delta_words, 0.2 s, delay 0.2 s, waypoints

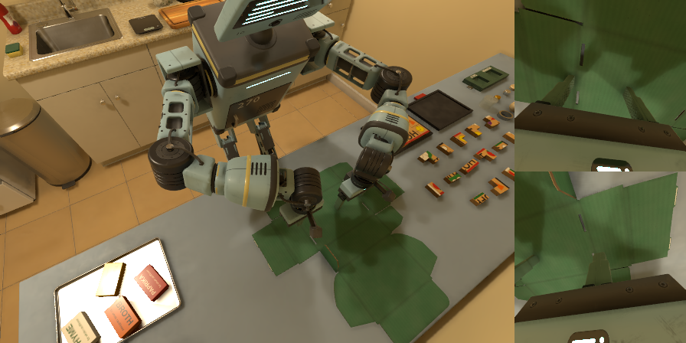R 114 671 281, 5 100 1, -87 5 -48, 0. L 300 710 375, 0 100 0, -87 0 -49, 89. Base. Camera 1584, -1 82 57, 100 2 0

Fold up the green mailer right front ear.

R left 82 down 14 away 30 tipaway 1 tipright 1 L down 12 tipaway 0 open 1 B500500500
